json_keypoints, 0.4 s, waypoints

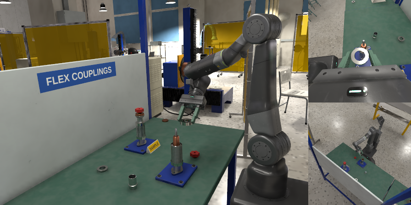R 390 9 239, 3 76 -65, 100 -4 0, 54. Base. Camera 11 912 580, 50 -83 -26, -86 -50 -5
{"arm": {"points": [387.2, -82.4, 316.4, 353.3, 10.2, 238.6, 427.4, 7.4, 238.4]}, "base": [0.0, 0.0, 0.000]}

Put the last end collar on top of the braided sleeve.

{"arm": {"points": [408.6, -21.8, 329.3, 377.5, 70.6, 252.3, 441.7, 69.9, 252.3]}, "base": [-0.1, -0.1, 0.000]}
